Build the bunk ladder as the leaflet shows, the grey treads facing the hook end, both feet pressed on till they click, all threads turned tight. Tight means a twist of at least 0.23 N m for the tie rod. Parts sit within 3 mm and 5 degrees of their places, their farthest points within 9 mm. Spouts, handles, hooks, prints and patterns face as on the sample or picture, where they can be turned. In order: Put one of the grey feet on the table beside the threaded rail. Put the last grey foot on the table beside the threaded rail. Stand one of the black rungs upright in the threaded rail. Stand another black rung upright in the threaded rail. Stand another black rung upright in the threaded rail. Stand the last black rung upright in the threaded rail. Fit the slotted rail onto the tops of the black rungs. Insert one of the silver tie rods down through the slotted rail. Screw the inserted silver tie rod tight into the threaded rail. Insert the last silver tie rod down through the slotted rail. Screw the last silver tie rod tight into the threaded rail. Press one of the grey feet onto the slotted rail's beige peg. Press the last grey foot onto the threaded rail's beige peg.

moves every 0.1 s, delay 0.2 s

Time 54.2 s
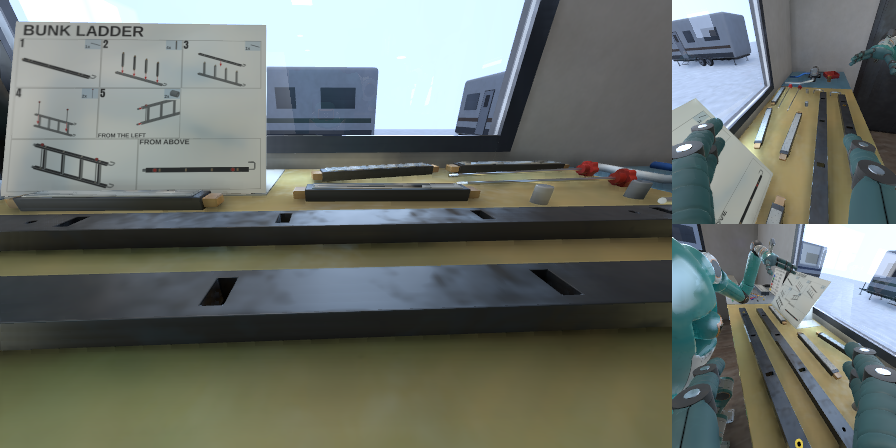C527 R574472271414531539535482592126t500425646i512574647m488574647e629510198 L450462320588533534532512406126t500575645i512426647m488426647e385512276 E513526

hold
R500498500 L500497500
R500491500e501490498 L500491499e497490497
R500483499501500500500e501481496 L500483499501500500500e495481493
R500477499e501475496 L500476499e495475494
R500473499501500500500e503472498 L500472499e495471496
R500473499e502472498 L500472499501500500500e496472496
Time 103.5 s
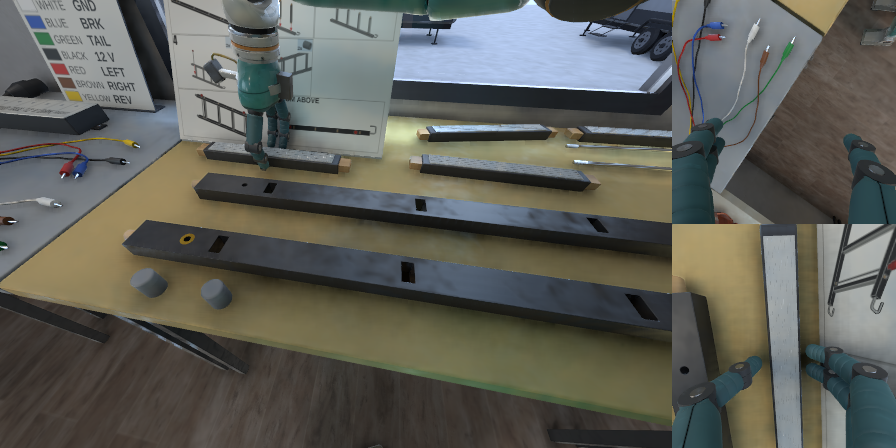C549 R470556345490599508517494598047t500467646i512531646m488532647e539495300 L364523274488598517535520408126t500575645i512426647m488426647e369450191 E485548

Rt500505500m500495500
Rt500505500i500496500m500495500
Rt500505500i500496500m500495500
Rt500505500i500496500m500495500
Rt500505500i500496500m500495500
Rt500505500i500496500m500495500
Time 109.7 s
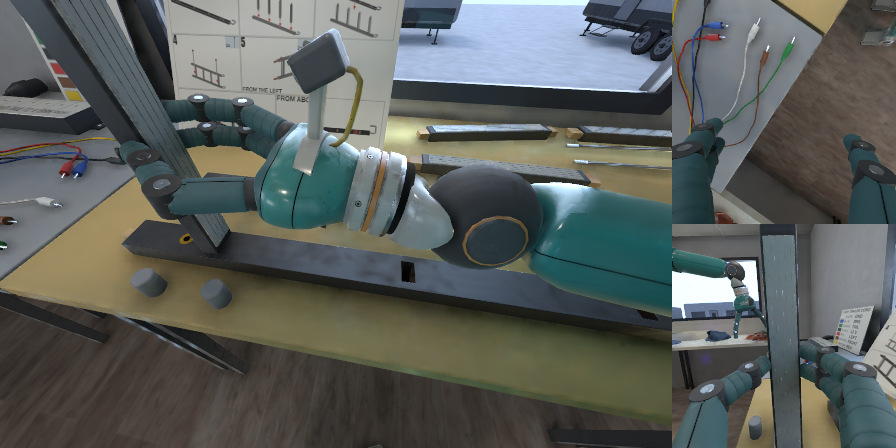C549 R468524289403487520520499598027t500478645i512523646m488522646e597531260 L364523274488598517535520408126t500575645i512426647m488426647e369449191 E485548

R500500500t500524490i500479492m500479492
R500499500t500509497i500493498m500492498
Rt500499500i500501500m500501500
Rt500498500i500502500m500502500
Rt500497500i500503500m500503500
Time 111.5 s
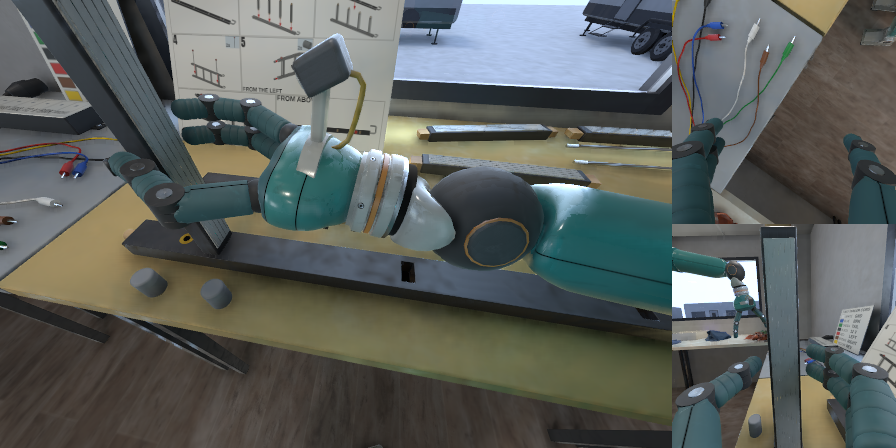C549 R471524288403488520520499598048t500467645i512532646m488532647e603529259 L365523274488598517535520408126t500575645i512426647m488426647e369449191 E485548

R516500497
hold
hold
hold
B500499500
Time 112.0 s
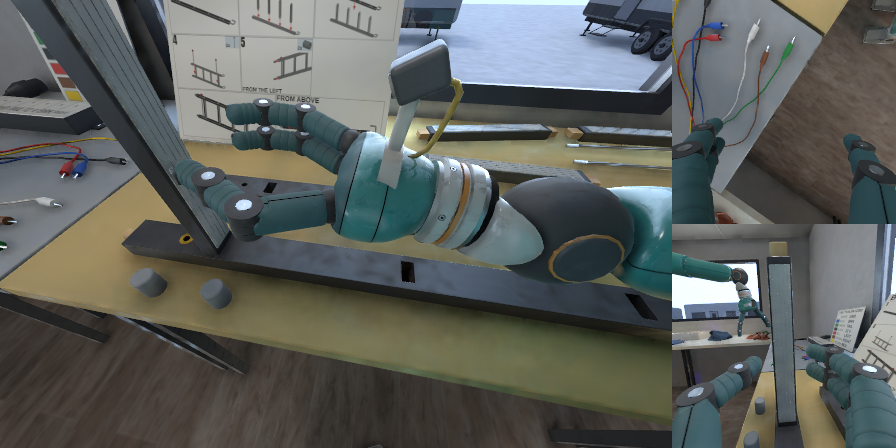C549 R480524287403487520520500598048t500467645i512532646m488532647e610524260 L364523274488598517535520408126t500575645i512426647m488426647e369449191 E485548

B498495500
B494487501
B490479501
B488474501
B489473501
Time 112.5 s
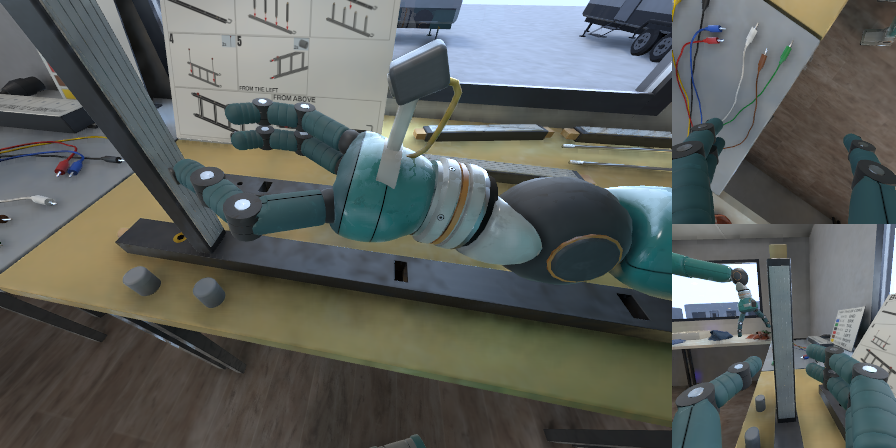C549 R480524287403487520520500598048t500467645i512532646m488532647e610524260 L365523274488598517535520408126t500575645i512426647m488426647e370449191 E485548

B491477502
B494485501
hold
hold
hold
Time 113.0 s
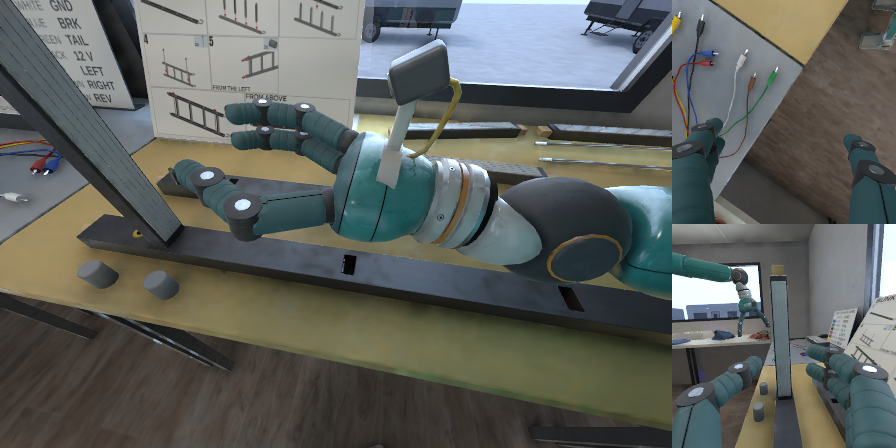C549 R480524287403487520520500598048t500467645i512532646m488532647e609524260 L364522274487598517535520408126t500575645i512426647m488426647e369449191 E485548

hold
hold
hold
R500500500
hold
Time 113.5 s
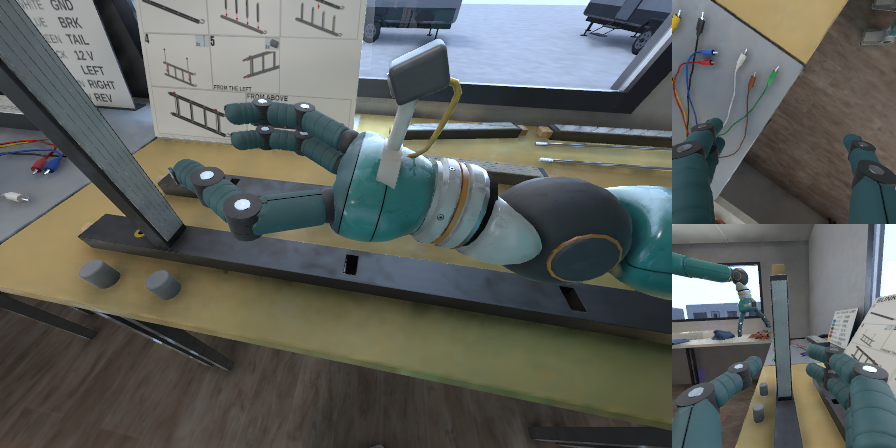C549 R480524287403487520520500598048t500467645i512532646m488532647e610524260 L364522274488598517535520408126t500575645i512426647m488426647e369449191 E485548

hold
R502500503500500499500
R512501518498502493500
R522501534496504486500
R527501541496504483500
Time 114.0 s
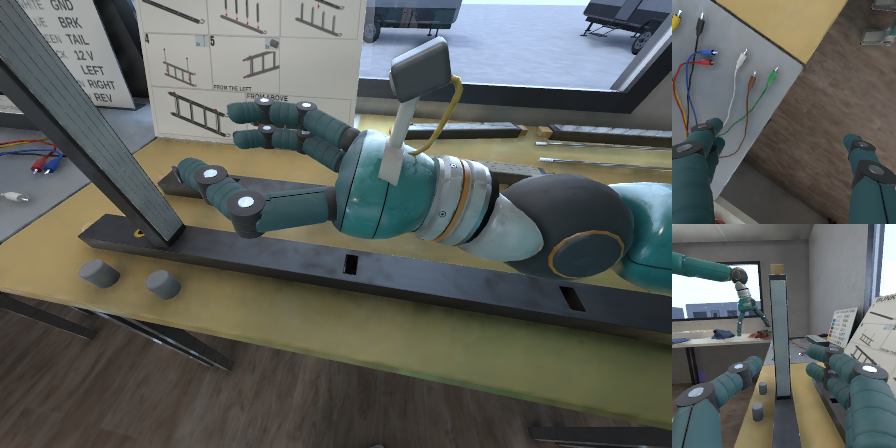C549 R482524290403492521521500598048t500467645i512532646m488532647e611523260 L365523274488598517535520408126t500575645i512426647m488426647e369449191 E485548

R527501542496504482500
R526501542495505482500
R526501542495505483500
R526502543496504483500e510467526
R526501543496504482500e507464528
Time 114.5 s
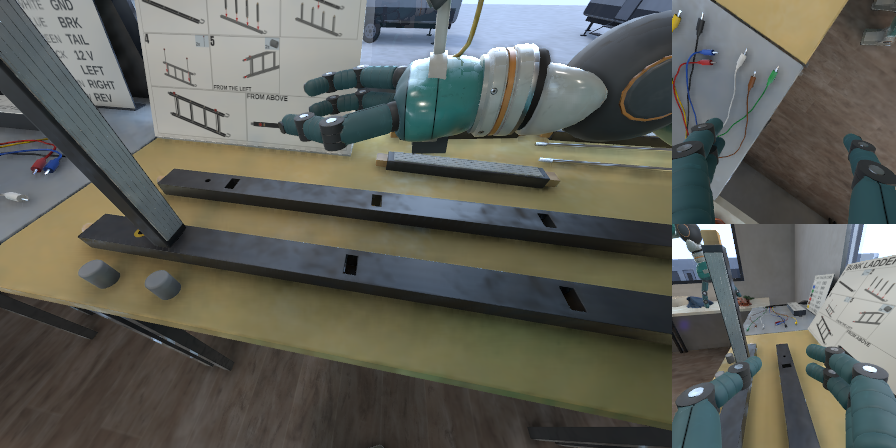C549 R496525313407525528529499596048t500467645i512532646m488532647e618512266 L364523274488598517535520408126t500575645i512426647m488426647e369449191 E485548

R526501542496505482500e504466526
R526502541496504483500e500468524
R528504540496503482500
R530503539496502482500
R531507536496500482500
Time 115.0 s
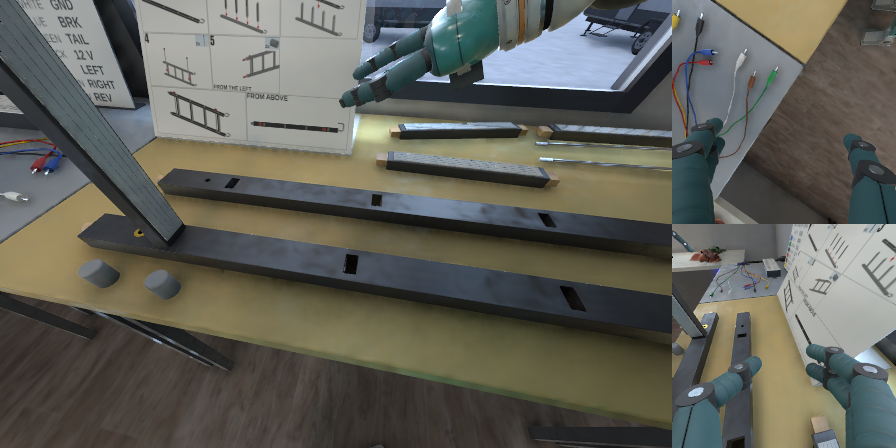C549 R511527337423556532535495594048t500467645i512532646m488532647e620494280 L364522274488598517535520408126t500575645i512426647m488426647e369449191 E485548

R533508534496498482500
R535509531496497482500
R537510528496495482500
R538512525496494483500
R538513522497493483500
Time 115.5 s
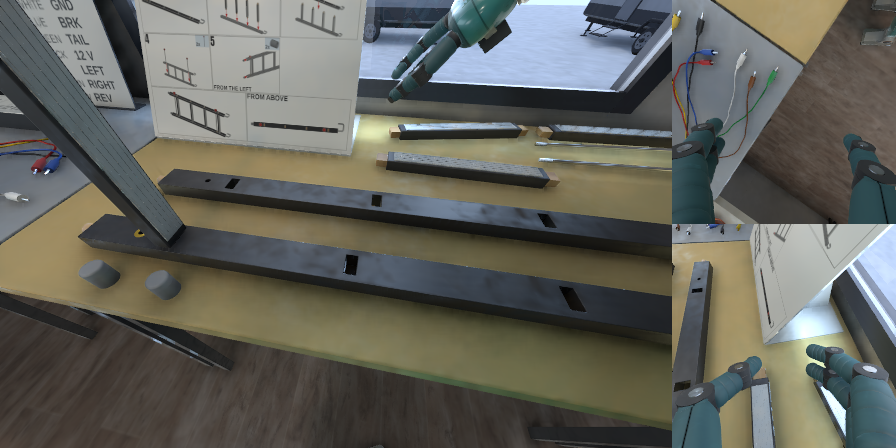C549 R530532355446580524528491595048t500467645i512532646m488532647e615484288 L365523274488598517535520408126t500575645i512426647m488426647e369450191 E485548

R538514519497491484500
R538514517496491484500
R539515516496491484500
R539515516497490484500
R539516516497490485500
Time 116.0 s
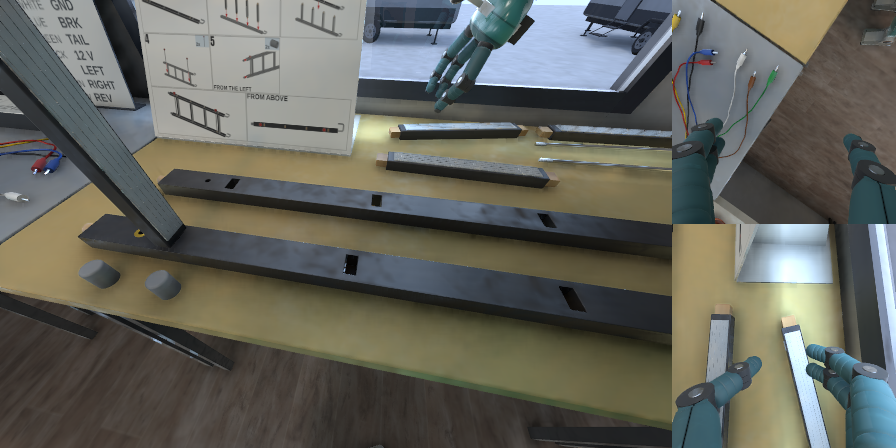C549 R552540366469595511510491599048t500467645i512532646m488532647e608481295 L364523274488598517535520408126t500575645i512426647m488426647e369450191 E485548

R536514515497491486500
R522509509498494490500
hold
hold
R500500500
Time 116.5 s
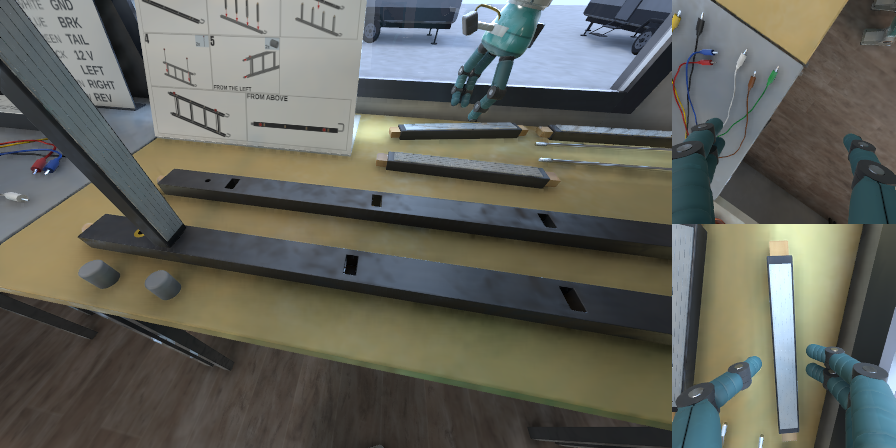C549 R567546372488599504495495600048t500467645i512532646m488532647e601480300 L365523274488598517535520408126t500575645i512426647m488426647e369449191 E485548

R501502501
R501511502
R501520502501501499500
R501520501
R501515500
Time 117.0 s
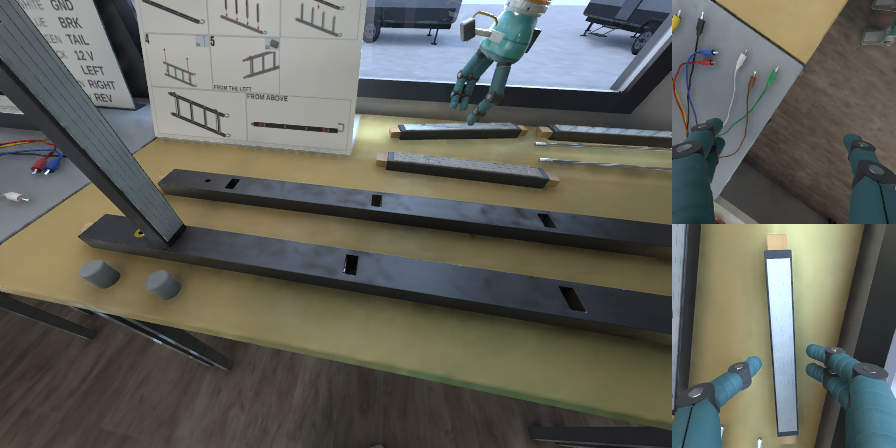C549 R567550372488599505496494600048t500467645i512532646m488532647e599482300 L364523274488598517535520408126t500575645i512426647m488426647e369450191 E485548

R500513500
R499512500
R500507500
hold
R500500500
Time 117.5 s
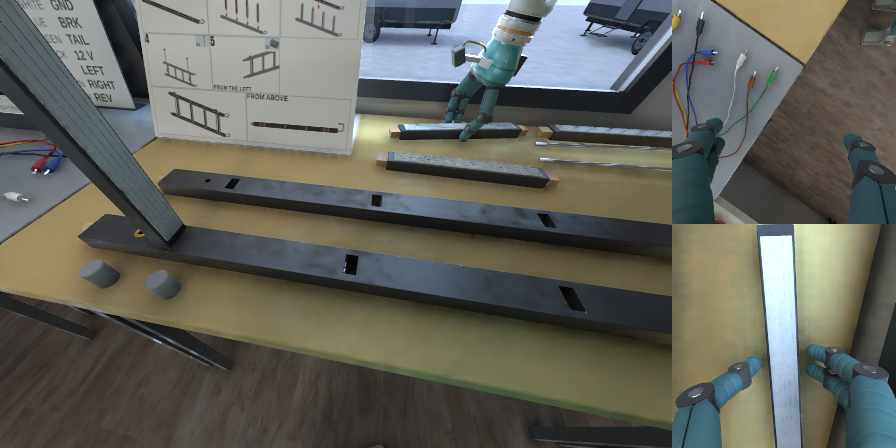C549 R567557372489599505496494600048t500467645i512532646m488532647e598485299 L365523274488598517535520408126t500575645i512426647m488426647e369449191 E485548

Rt500503500i500496500m500496500
Rt500504500i500495500m500495500
Rm500495500
Rt500504500i500495500m500495500
Rt500504500i500496500m500495500
Rt500504500i500496500m500495500
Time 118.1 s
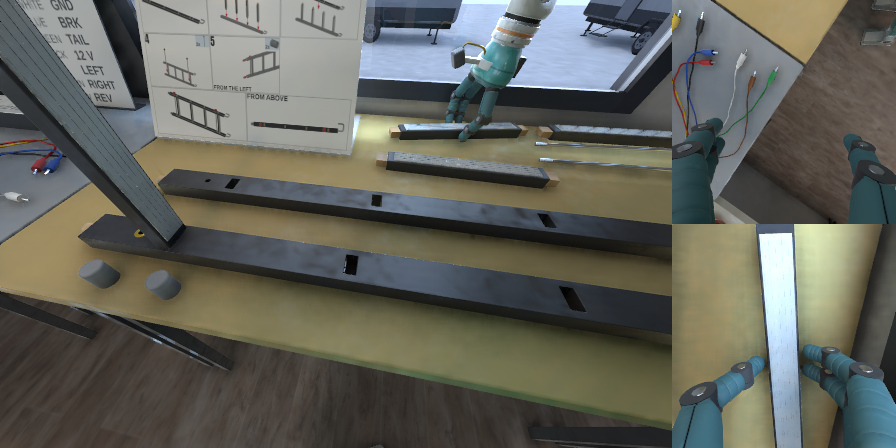C549 R567557372489599505496494600039t500471645i512527646m488527647e598485299 L364523274488598517535520408126t500575645i512426647m488426647e369449191 E485548

Rt500504500i500496500m500495500
Rt500504500i500496500m500495500
Rt500499501i500496501m500499500
Rt500500501i500500501m500499499
Rt500513496i500491497m500489496
Rt500527489i500482493m500480493
Rt500535482i500474488m500473489
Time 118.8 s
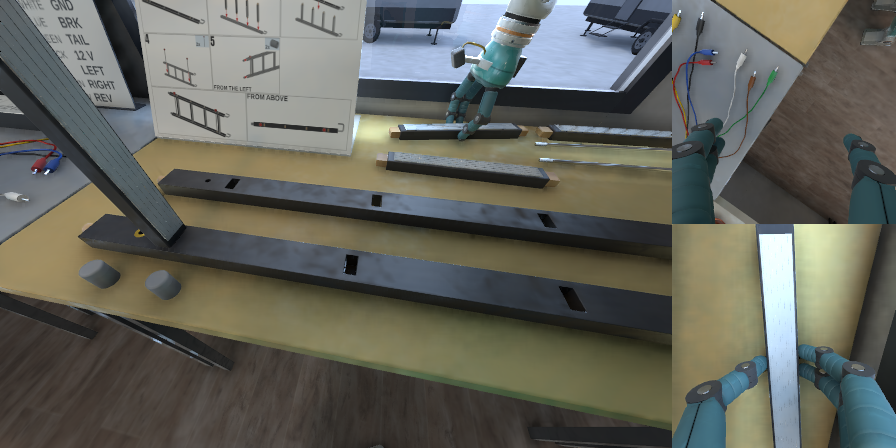C549 R567557372489599505496494600032t500473646i512522647m488522647e598485300 L364523274488598517535520408126t500575645i512426647m488426647e369450191 E485548

Rt500533483i500475489
Rt500533483i500474489m500473489
hold
hold
R500488500
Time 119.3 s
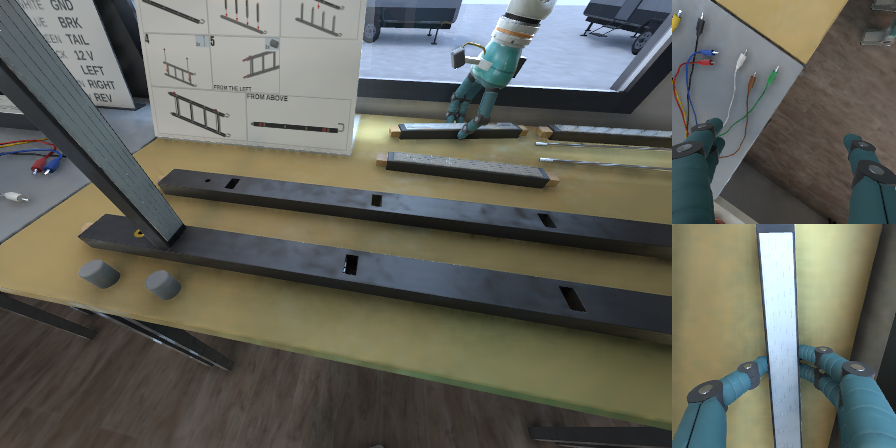C549 R567557372489599505496494600027t500477645i512521646m488521646e598485299 L365523274488598517535520408126t500575645i512426647m488426647e369449191 E485548

R499476498500499501500e509486500
R496470494500499504500
R492472488499498507500
R488474481498497512500
R485475475498496516500
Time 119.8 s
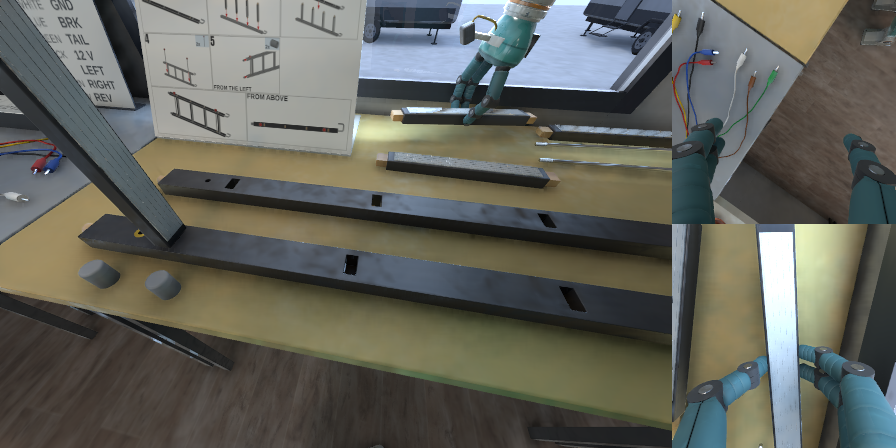C549 R565546370483598505494494600027t500477645i512521646m488521646e603480298 L364523274488598517535520408126t500575645i512426647m488426647e369449191 E485548

R484477473498496517500
R483478473498496517500
R482479472498496518500
R483479472498496518500
R483479473498496518500
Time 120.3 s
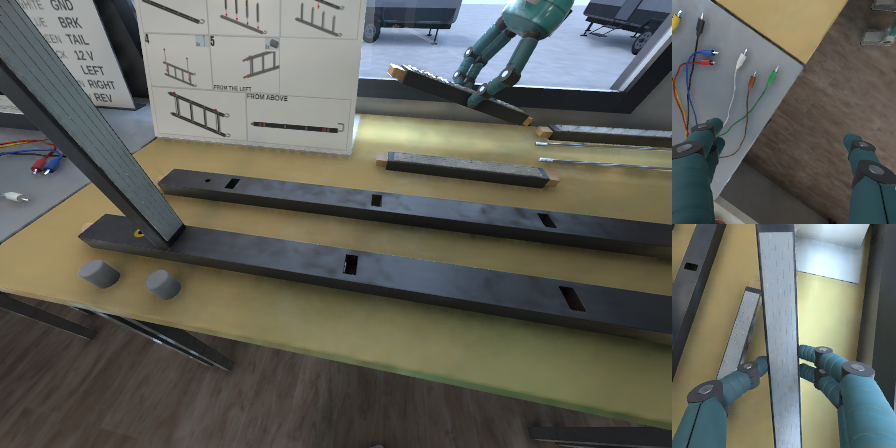C549 R556533355454589499489495599027t500477645i512521646m488521646e616479289 L364523274488598517535520408126t500575645i512426647m488426647e369449191 E485548

R482480472498496518500e515501484
R481481471498497518500e515501483
R481482471498497518500
R480485469498498518500
R479485468499500518500
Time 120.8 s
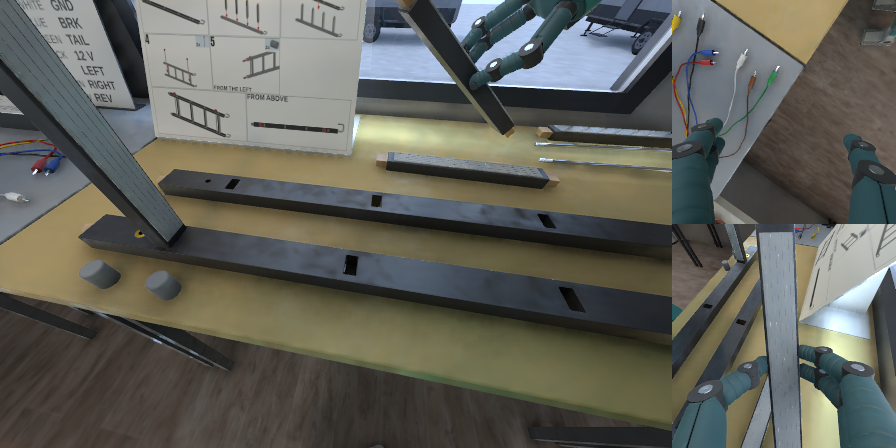C549 R545523339428569492484495599027t500477645i512521646m488521646e625481279 L365523274488598517535520408126t500575645i512426647m488426647e369450191 E485548

R479487467499501518500
R478489466499502517500
R477492466499503517500
R477494465499504517500e508520473
R476496464498505517500e506523471
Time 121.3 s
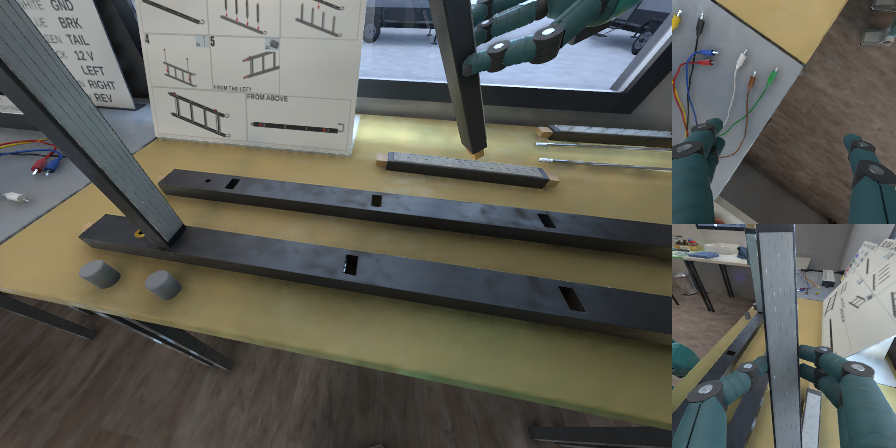C549 R533515320409542493489492599027t500477645i512521646m488521646e632488266 L365523274488598517535520408126t500575645i512426647m488426647e369450191 E485548

R476499463498507517500e503527468
R475501463499508516500e500532465
R476503463499509515500e495535464
R475503463498509515500e491537461
R475503463498509515500e485539458
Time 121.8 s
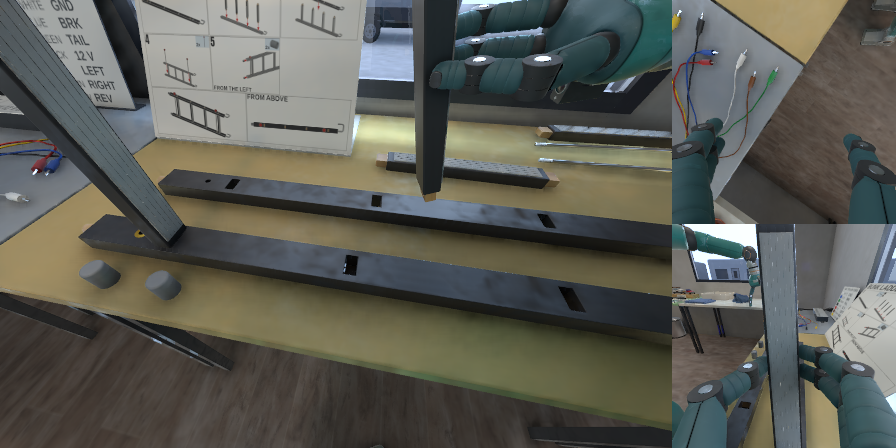C549 R519514300401512506505494600027t500477645i512521646m488521646e634503248 L364523274488598517535520408126t500575645i512426647m488426647e369449191 E485548

R475503463498509515500e479540453
R477503466499509514500e474538451
R486501479499505509500e482523468
R495500493e493508489
hold
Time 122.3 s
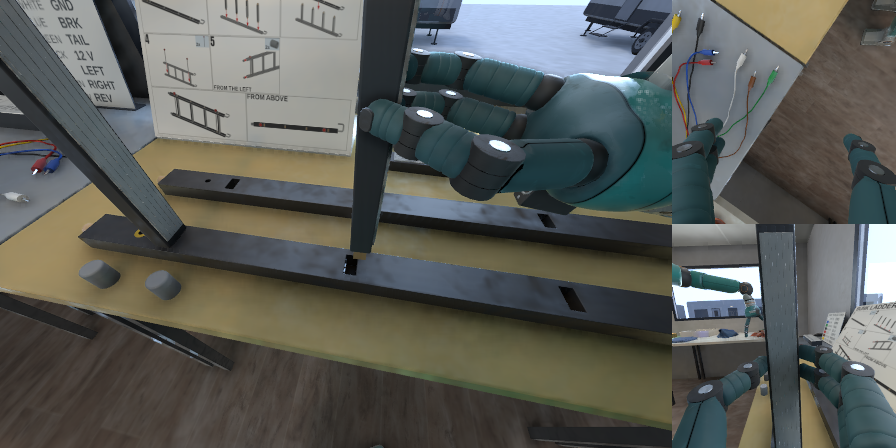C549 R507514283403488521521501598027t500477645i512521646m488521646e624522225 L365523274488598517535520408126t500575645i512426647m488426647e369449191 E485548

hold
hold
hold
R499507500501501499500
R498513501500502498500
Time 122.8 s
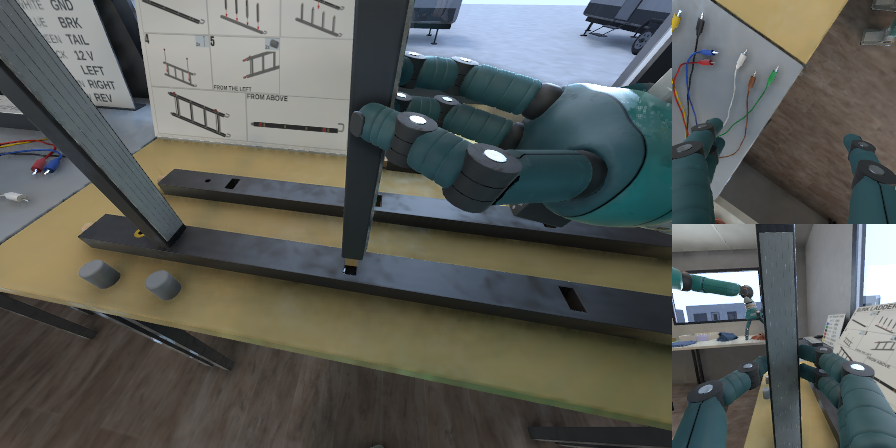C549 R507514283403488520520501598027t500477645i512521646m488521646e624522225 L365523274488598517535520408126t500575645i512426647m488426647e369450191 E485548

R498511501
R499507500
R500507500
R501506500
R501504500
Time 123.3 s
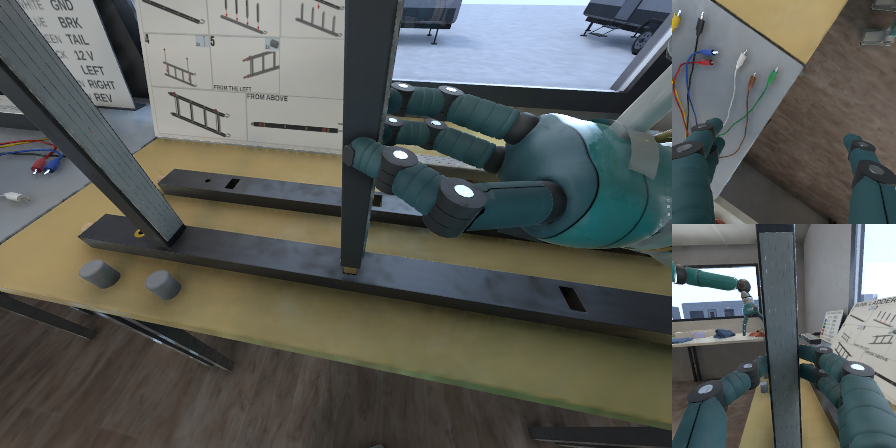C549 R507519283403489522522501598027t500477645i512521646m488521646e622524223 L365523274488598517535520408126t500575645i512426647m488426647e369450191 E485548

R500502500
hold
hold
R500503500t500532484i500473488m500473490
R500507500
R500509500
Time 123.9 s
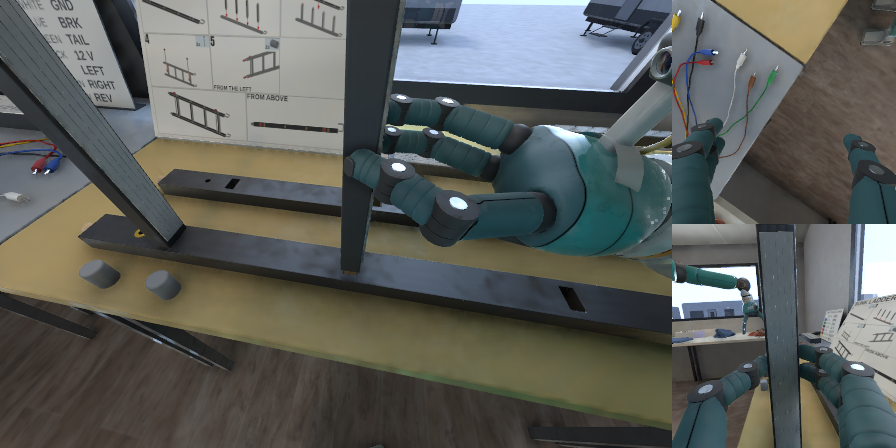C549 R507521283403489522522501598027t500477645i512521646m488521646e621525222 L364523274488598517535520408126t500575645i512426647m488426647e369450191 E485548

R500509500
R500508500
R501508501
R501505501
R500502501t500525490i500479492m500479493
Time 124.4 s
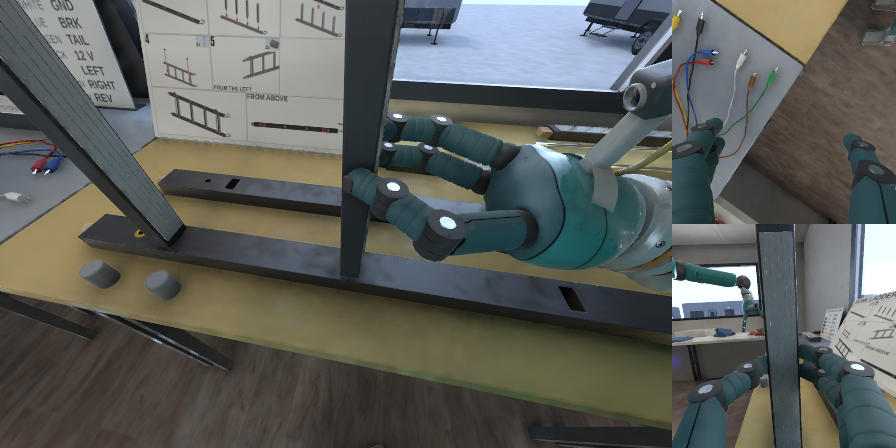C549 R507524283403488522522500598027t500477645i512521646m488521646e618527220 L365523274488598517535520408126t500575645i512426647m488426647e369450191 E485548

R500501501t500509497i500493498m500493498
Rt500499500i500501500m500501500
Rt500498500i500502500m500502500
Rt500497500i500503500m500503500
Rt500497500i500504500m500504500
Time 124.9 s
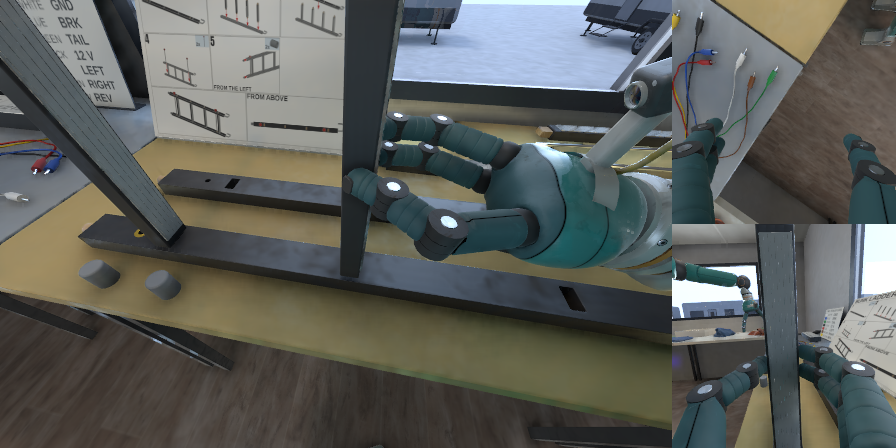C549 R507524283403489522522501598030t500475645i512522647m488522647e619526220 L364523274488598517535520408126t500575645i512426647m488426647e369450191 E485548

Rt500492500i500509500m500509500
hold
Rt500496501
hold
hold
